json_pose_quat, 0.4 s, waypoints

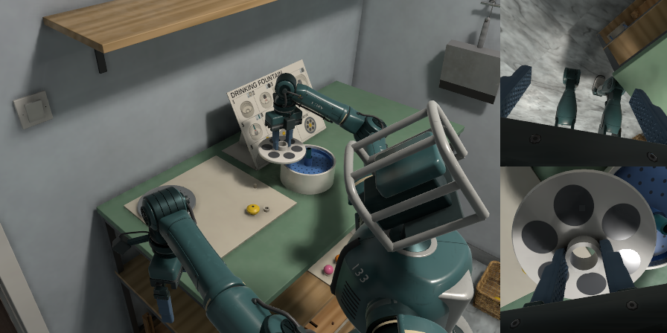R 329 -557 173, 2 1 -100, -81 -58 -2, 36. L 471 142 269, 0 0 -100, 0 -100 0, 110. Base. Camera 244 676 964, 12 -80 -58, -99 -15 0
{"right": {"position": [0.329, -0.557, 0.173], "rotation": [0.008, -0.889, 0.458, -0.005], "gripper": 0.036}, "left": {"position": [0.471, 0.142, 0.269], "rotation": [0.000, 1.000, 0.000, 0.000], "gripper": 0.110}, "base": [0.000, 0.000, 0.000]}

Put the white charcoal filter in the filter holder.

{"right": {"position": [0.261, -0.597, 0.199], "rotation": [0.006, -0.858, 0.514, -0.001], "gripper": 0.028}}
